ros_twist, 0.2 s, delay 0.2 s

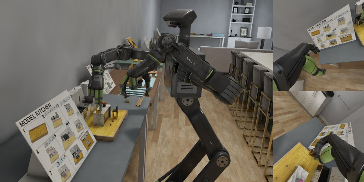R 473 189 166, 2 1 -100, 0 100 1, 23, tips 15 26 124, 24 64 126, 6 65 125, -10 43 56, -22 42 51. L 302 503 307, -1 0 -100, -98 -18 1, 71, tips 15 -3 125, 24 -90 125, 6 -90 126, -10 -40 66, -22 -39 60. Base. Camera 351 1472 598, -5 -96 -28, -100 4 4

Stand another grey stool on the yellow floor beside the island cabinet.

right_twist: {linear: {x: -0.007, y: 0.001, z: 0.003}, angular: {x: 0.00, y: -0.01, z: 0.00}}
right_gripper: {position: 0.008}
right_thumb: {thumb_x: 0.000, thumb_y: 0.000, thumb_z: 0.000}
right_index: {index_x: 0.000, index_y: 0.000, index_z: 0.000}
right_middle: {middle_x: 0.000, middle_y: 0.000, middle_z: 0.000}
right_ring: {ring_x: 0.000, ring_y: 0.000, ring_z: 0.000}
right_little: {little_x: 0.000, little_y: 0.000, little_z: 0.000}
left_twist: {linear: {x: -0.008, y: 0.001, z: 0.002}, angular: {x: 0.00, y: 0.00, z: 0.00}}
left_gripper: {position: 0.072}
left_thumb: {thumb_x: 0.000, thumb_y: 0.000, thumb_z: 0.000}
left_index: {index_x: 0.000, index_y: 0.000, index_z: 0.000}
left_middle: {middle_x: 0.000, middle_y: 0.000, middle_z: 0.000}
left_ring: {ring_x: 0.000, ring_y: 0.000, ring_z: 0.000}
left_little: {little_x: 0.000, little_y: 0.000, little_z: 0.000}
cmd_vel: {linear: {x: -0.137, y: 0.027}, angular: {z: -0.35}}
